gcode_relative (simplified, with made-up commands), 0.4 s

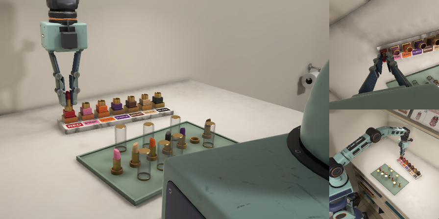R 697 133 79, 0 1 -100, 10 -99 -1, 14. Camera -92 263 328, 84 -43 -34, -44 -90 4

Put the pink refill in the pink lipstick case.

G91 G1 X-0.1 Y0.0 Z1.9 A0.0 B0.0 C0.0 S20.9
